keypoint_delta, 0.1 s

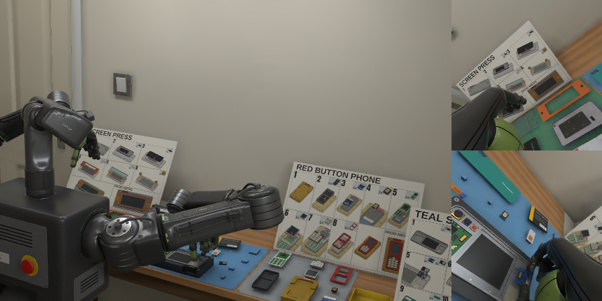R -31 694 1412, 13 99 -11, 45 4 89, 10, tips 18 29 106, 18 64 107, 6 44 67, -9 41 60, -21 40 54. L -431 480 1651, 0 100 0, -41 0 -91, 96, tips 15 12 123, 21 -106 124, 4 -106 125, -13 -107 122, -28 -104 102. Base. Camera 726, 1 25 97, 100 -6 0

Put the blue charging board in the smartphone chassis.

R498501500503500503499500495t500502499i500497499m500500500r500500500l500500500 L500500500 B500500500
